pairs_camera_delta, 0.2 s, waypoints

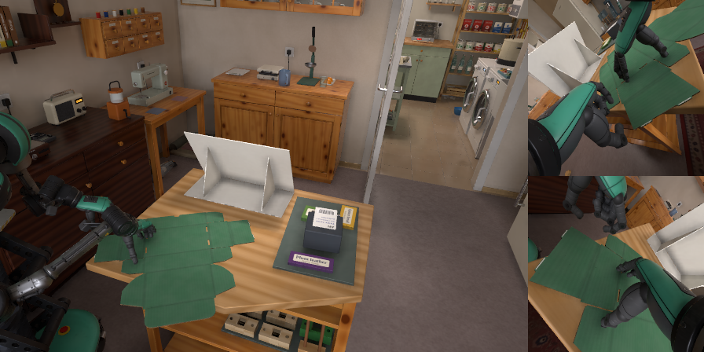R -407 233 1134, 6 86 51, -5 -51 86, 96, tips 11 -11 122, 21 106 124, 5 111 124, -13 107 122, -28 104 102. L -527 177 1199, 21 83 52, -96 28 -5, 28, tips 16 -17 106, 16 -76 108, 6 -43 74, -10 -40 66, -22 -39 60. Base. Camera 791, 3 -87 -49

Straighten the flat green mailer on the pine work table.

R: position x=-12 y=+6 z=+5 rotation rx=+0.1 ry=-0.3 rz=+0.4 grip=-7 thumb thumb_x=+11 thumb_y=+2 thumb_z=+1 index index_x=+0 index_y=+0 index_z=+0 middle middle_x=+1 middle_y=-6 middle_z=+1 ring ring_x=+0 ring_y=+0 ring_z=+0 | L: position x=+0 y=+2 z=+0 rotation rx=+0.0 ry=+0.1 rz=+0.3 thumb thumb_x=+0 thumb_y=+0 thumb_z=+0 index index_x=+0 index_y=+0 index_z=+0 middle middle_x=+0 middle_y=+1 middle_z=+0 ring ring_x=+0 ring_y=+1 ring_z=-1 little little_x=+0 little_y=-1 little_z=+0 | base forward=+0 left=-1 turn_left=+0.0
